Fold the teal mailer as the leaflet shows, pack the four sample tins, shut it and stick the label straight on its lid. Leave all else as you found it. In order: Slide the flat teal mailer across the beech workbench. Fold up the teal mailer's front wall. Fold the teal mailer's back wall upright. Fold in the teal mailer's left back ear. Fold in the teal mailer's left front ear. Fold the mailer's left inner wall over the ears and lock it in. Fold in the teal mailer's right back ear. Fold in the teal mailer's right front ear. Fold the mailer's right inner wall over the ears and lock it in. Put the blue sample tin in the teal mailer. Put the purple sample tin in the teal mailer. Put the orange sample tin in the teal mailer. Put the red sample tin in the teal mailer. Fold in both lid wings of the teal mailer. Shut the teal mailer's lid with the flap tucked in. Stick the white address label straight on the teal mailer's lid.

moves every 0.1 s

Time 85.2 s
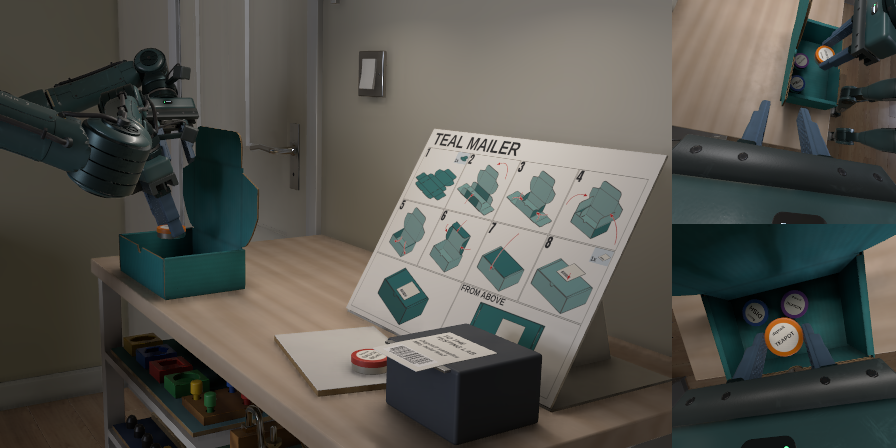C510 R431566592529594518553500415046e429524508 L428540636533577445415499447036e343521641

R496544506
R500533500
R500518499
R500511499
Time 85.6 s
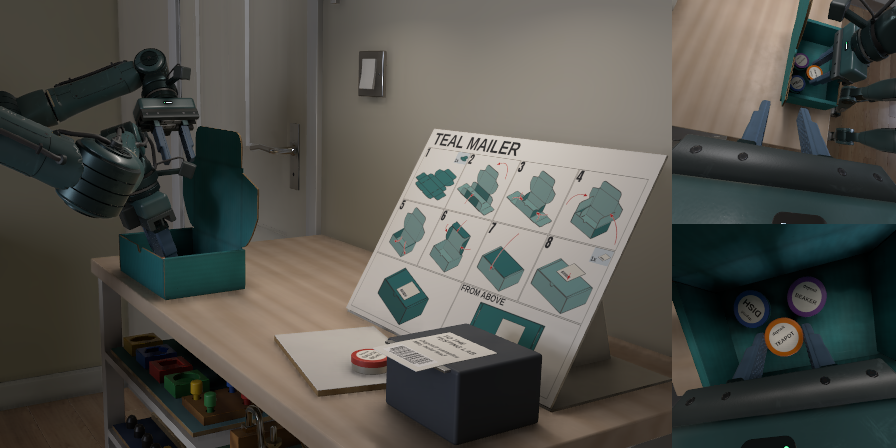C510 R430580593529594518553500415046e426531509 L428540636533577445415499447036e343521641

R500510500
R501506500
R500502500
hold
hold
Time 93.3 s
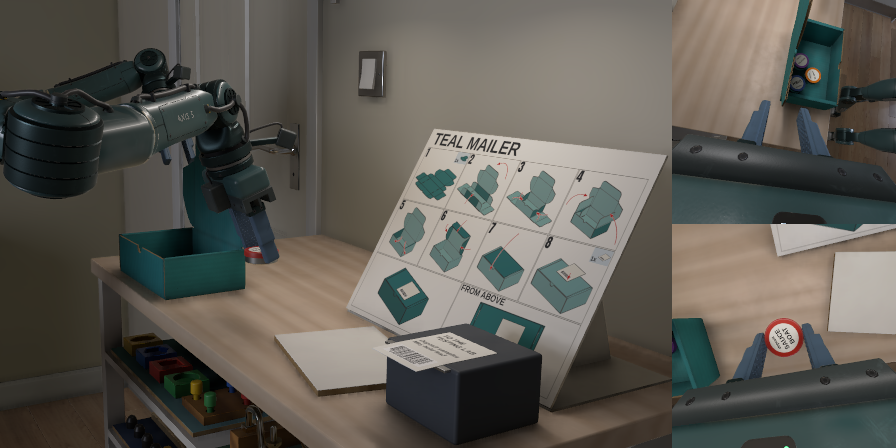C510 R473561534529594518553500415046e432516453 L428540636533577445415499447036e343521641

R469500541
R469500541e508505533
R470501541e507504535
R470500541
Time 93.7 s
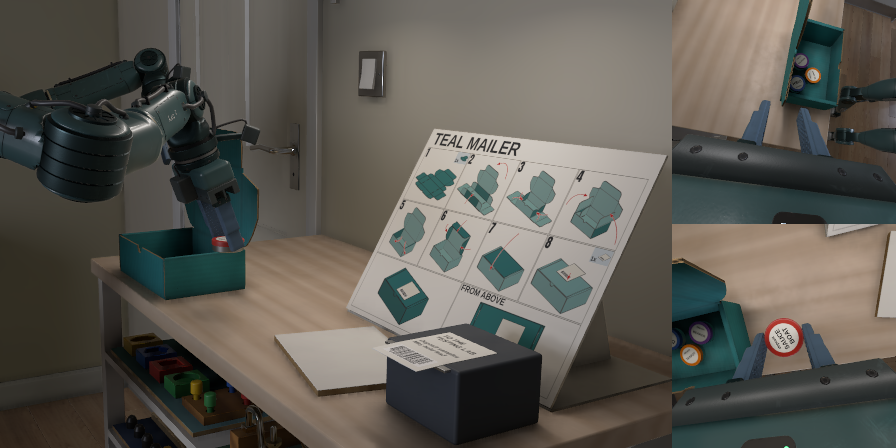C510 R459561552529594518553500415046e435519468 L428540636533577445415499447036e343521641

R470500541
R470500542
R470502541
R473511537
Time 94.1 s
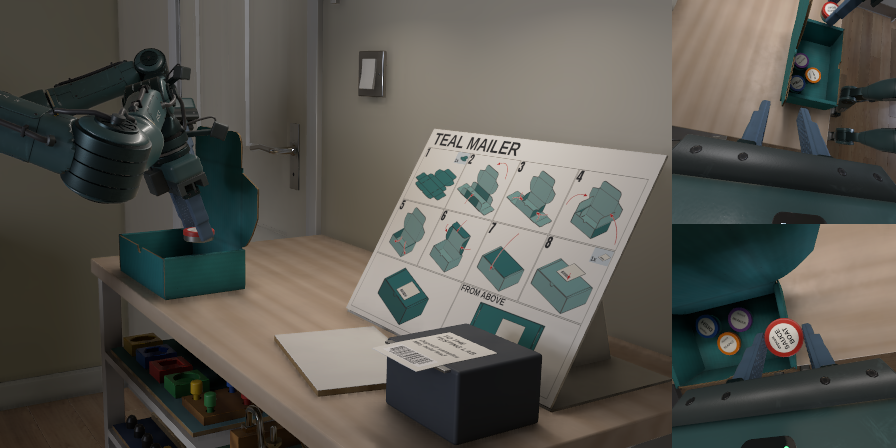C510 R446561570529594518553500415046e435522486 L428540636533577445415499447036e343521641

R478522531
R487536518e492514516
R495544507e493515503
R500534501
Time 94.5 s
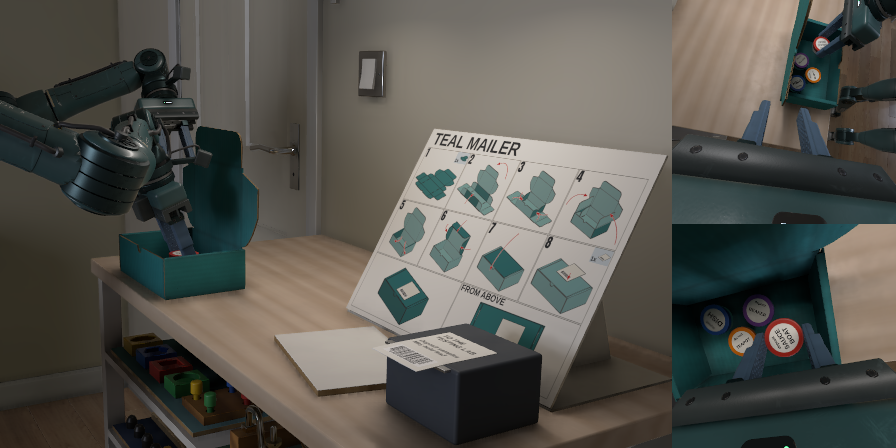C510 R439575579529594518553499415046e432528494 L428540636533577445415499447036e343521641

R500519499
R500511499
R500510500
hold
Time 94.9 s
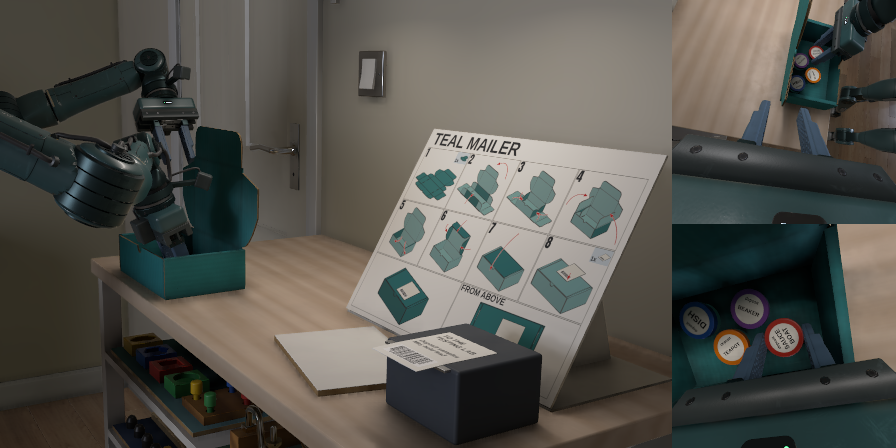C510 R439582578529594518553500415046e430531493 L428540636533577445415499447036e343521641

R500501500
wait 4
R500500499
hold
hold
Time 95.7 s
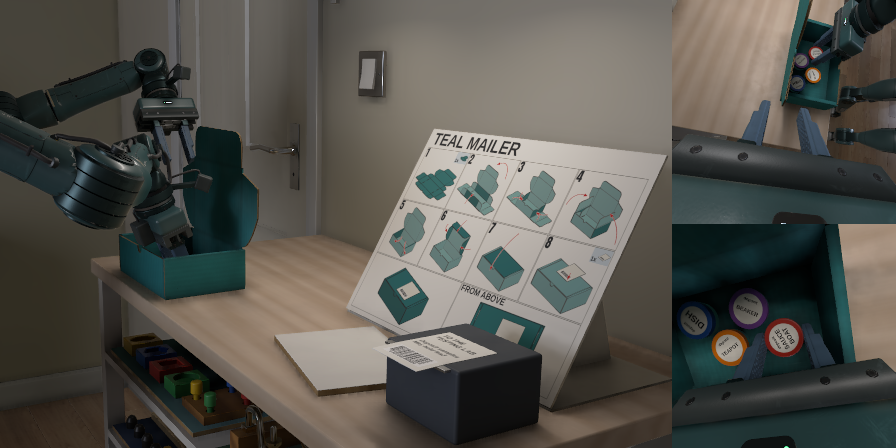C510 R439583578529594518553500415046e430531493 L428540636533577445415499447036e343521641

hold
R500500500500500500512 L499499499
R500496500 L498499499500499500500
R500478500
R501459500
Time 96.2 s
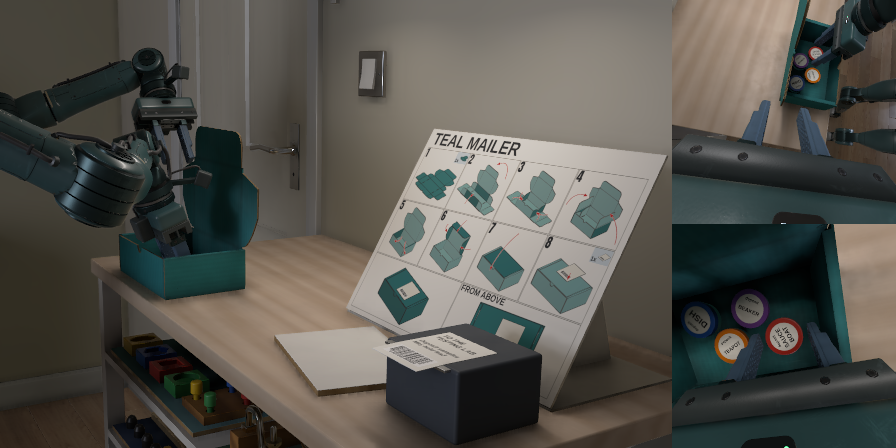C510 R439579578529594518553500415058e431530493 L427540636534577446415499447036e342522641

R503455496501497500500
R505461491501494500497
R507472488502489500500
R508482487504484499500
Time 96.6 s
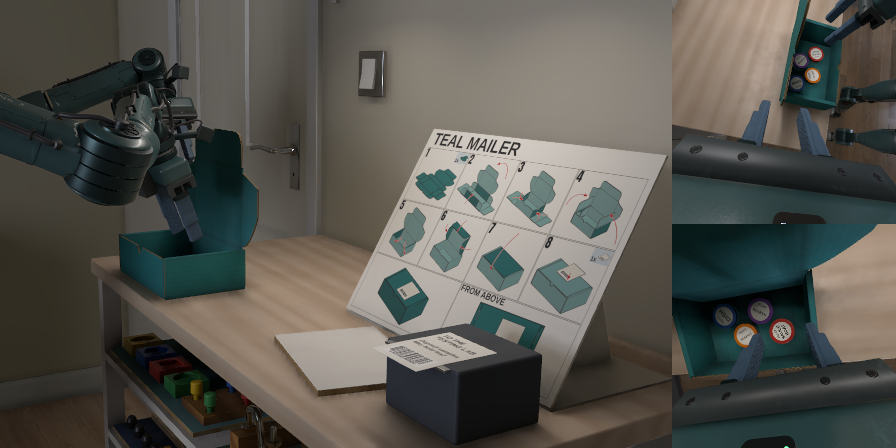C510 R441562575527593523561502421055e435523489 L427540636534577445415499447036e342522641

R510487486505482499500e505490468
R511488484504482499496
R511488483504482498500
R510488484505482499500
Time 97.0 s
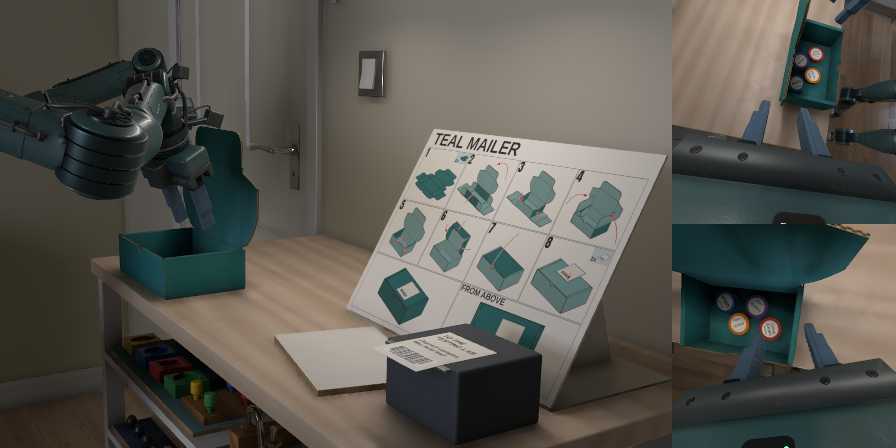C510 R446556568521591536580505441051e436519474 L427540636534577445415499447036e342522641

R510488484504483499500
R511488483504483499496
R511488484504482499500 L500500500
R512489484504482499500
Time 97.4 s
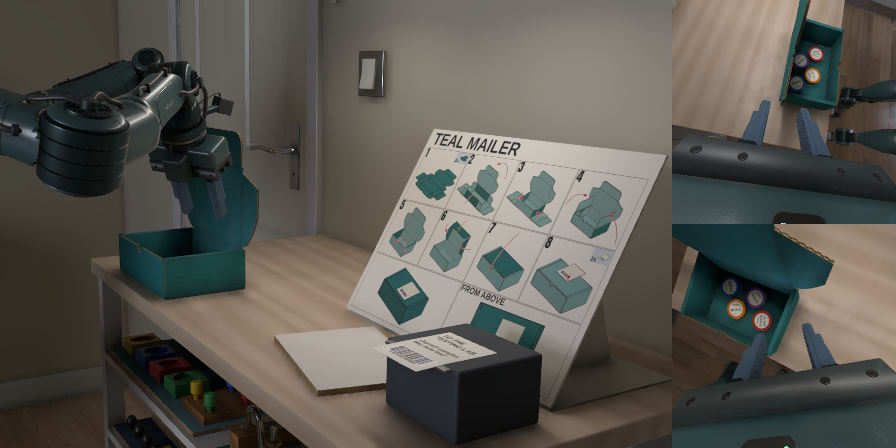C510 R450551561510588546593508465047e435517463 L427540636534577445415499447036e342522641

R513489486505482498500
R515489488505482498496
R516489490504482499500
R517490492504482499500
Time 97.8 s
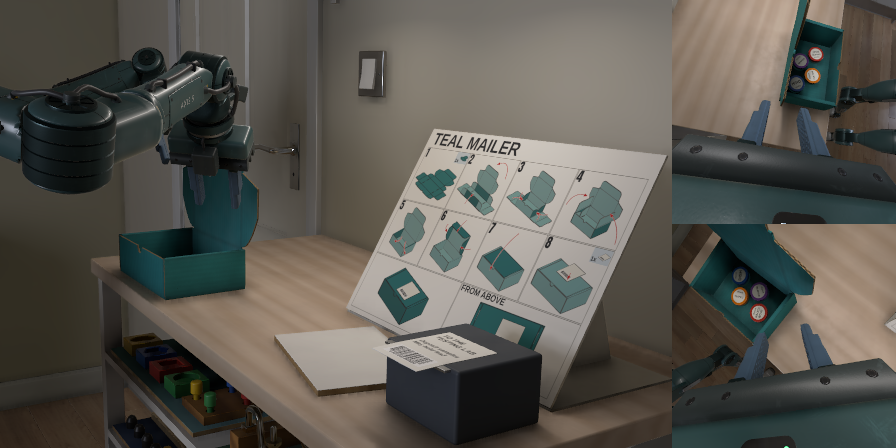C510 R457546556498585553599508492043e434515457 L427540636534577446415499447036e342522641

R518491495504482498500
R519490498504482498496
R519491501504482499500
R517493505504483499500 L500500500
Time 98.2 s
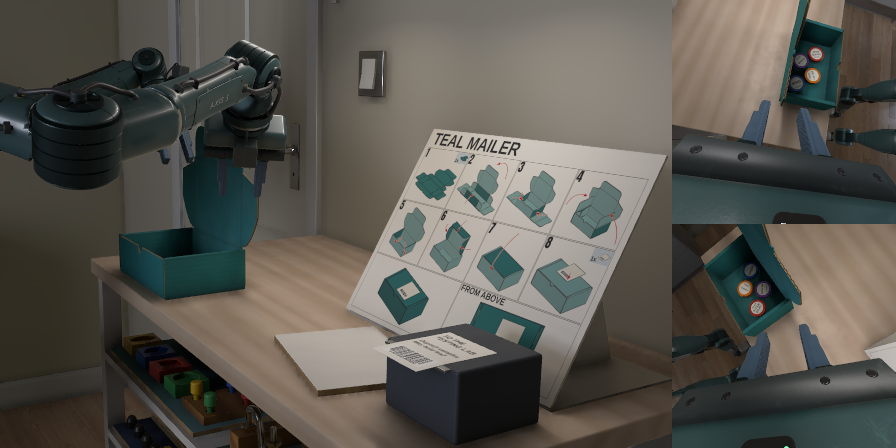C510 R465542555483581556598506520039e435514462 L427540636534577446415499447036e342522641

R514496510504483498500
R512497515504482498496
R511498518504482498500
R510498519504484498500
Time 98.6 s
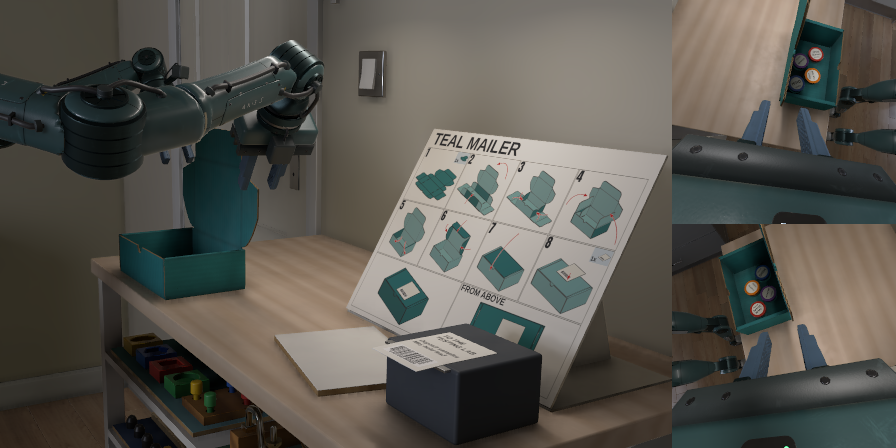C510 R470540561469578555589503546035e438513476 L427540636534577446415499447036e342522641

R506499512503490499500
hold
hold
hold
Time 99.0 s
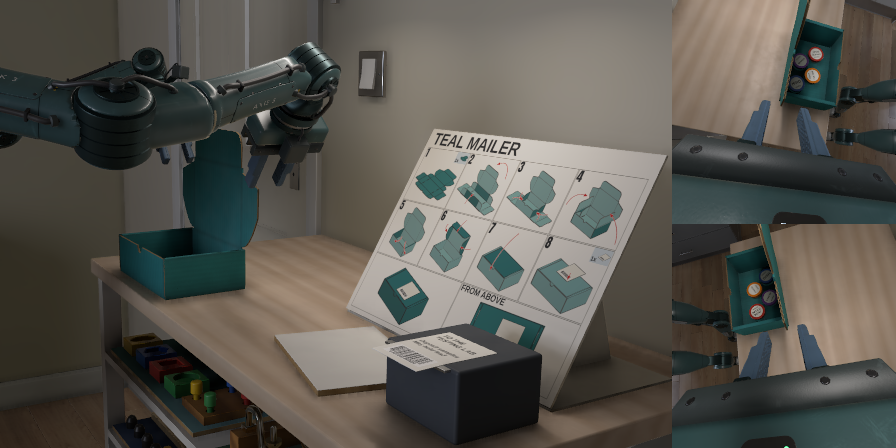C510 R472540564465576554585501553035e438512482 L427540636534577446415499447036e342522641

R496511509499500500495 L505511492500500500494
R491522517 L510522484
R488526519e497510506 L512527481
R489524516 L511525483500501500500
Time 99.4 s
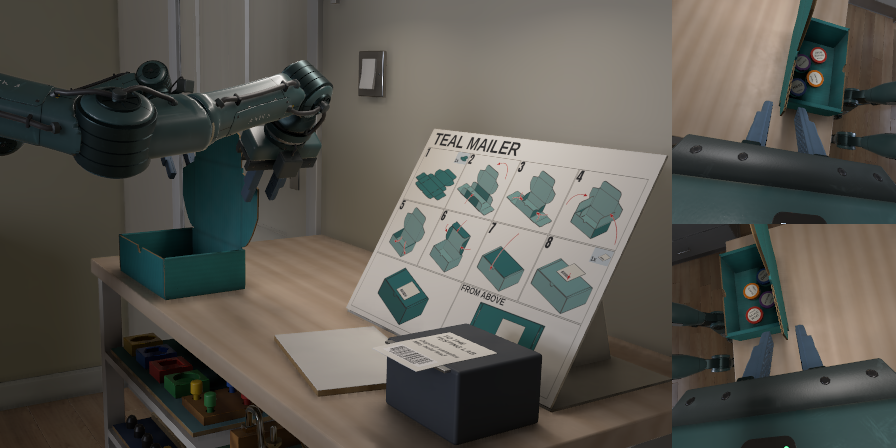C510 R469547569465577553584501554030e438515485 L431548631534577446415499447030e344526638

R493514510 L506515489
L502505497
R500500500
R500500500500500500470 L500500500500500500470
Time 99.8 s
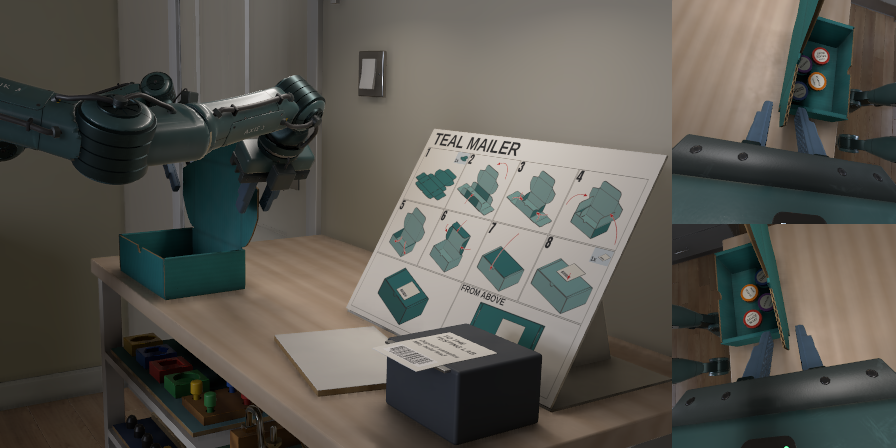C510 R467551572465577553584501554030e437516486 L433552628533577445415499447030e345527637

hold
hold
hold
hold
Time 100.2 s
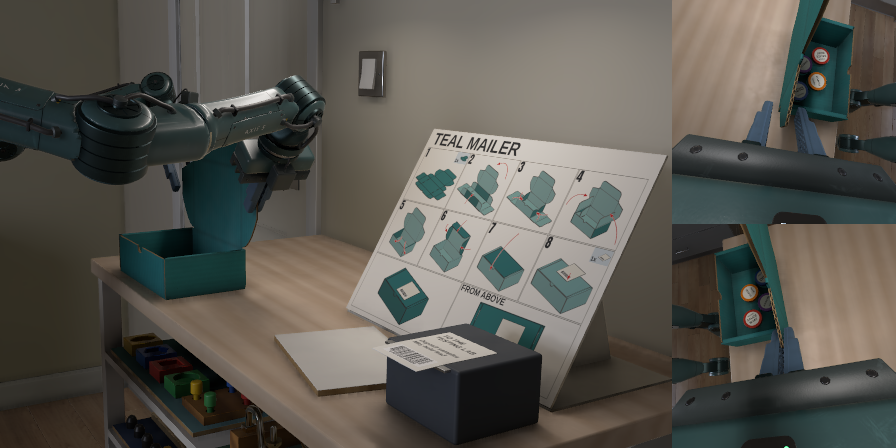C510 R467551572465577553584501554003e437516486 L433552628533577445415499447026e345527637

hold
hold
hold
R500500500500502500500 L500500500500498500500
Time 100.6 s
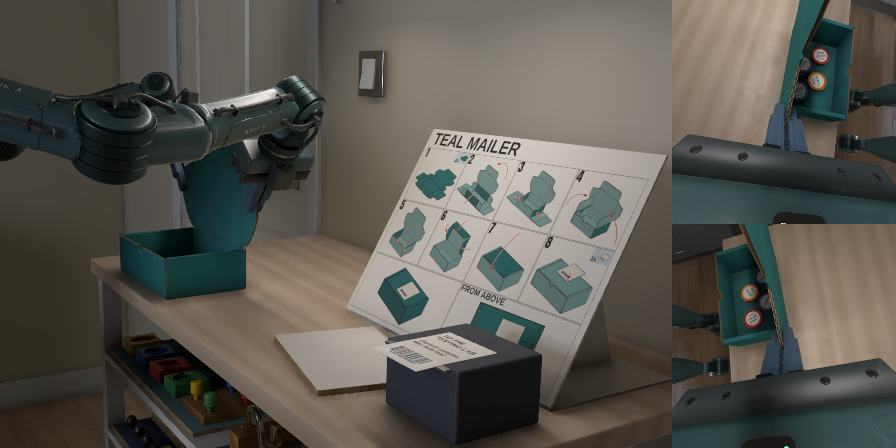C510 R467551572465577553584501554002e437516486 L433552628533577445415499447002e345527637

R498500499500509500500 L498500498500492500500
R496499498500515500500 L496500497500485500500
R494499497500518500500 L495500496500482500500
R494499498500519501500 L496500496500482501500
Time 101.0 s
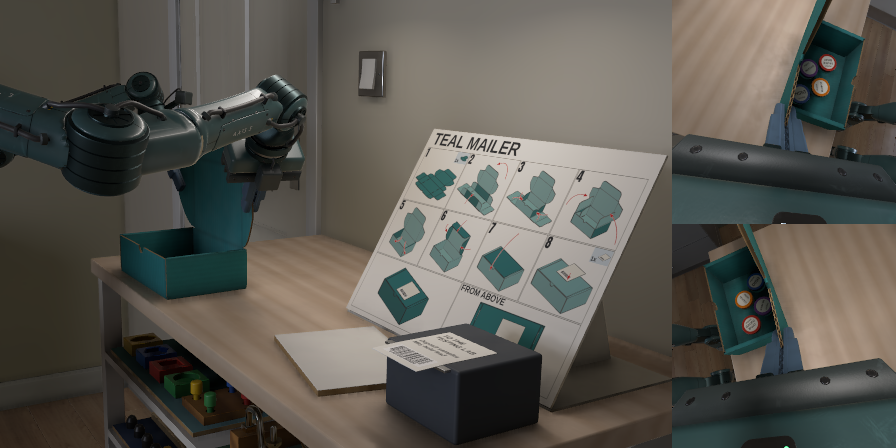C510 R465551571476577559593501536002e436519477 L431551627543577452426499432002e338532638

R495500499500520501500 L496500496500482501500
R495499499500520500500 L497500495500482500500
R494500499500519500500 L497501495500482500500
R494500500500519501500 L497500495500482500500
